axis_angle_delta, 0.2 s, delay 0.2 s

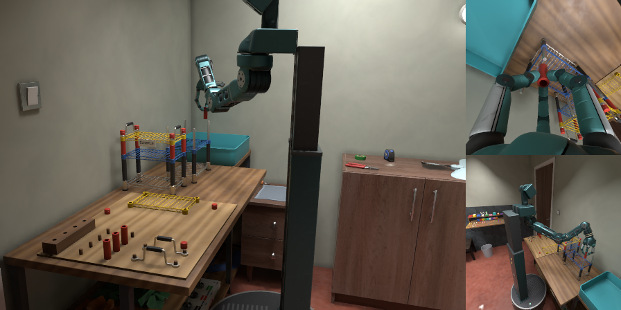R 345 -518 332, 0 0 -100, 7 100 0, 15, tips 0 -16 152, 13 7 152, -14 8 152. Base. Camera 17 1510 603, 9 -97 -24, -100 -9 2

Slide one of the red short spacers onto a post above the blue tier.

position: -0.7 -0.1 -0.2; rotation: -0.19 0.97 0.16 0.4; gripper: 0.0; thumb: 0.0 1.0 -0.5; index: -1.4 -0.8 -0.8; middle: 1.3 -0.7 -0.7
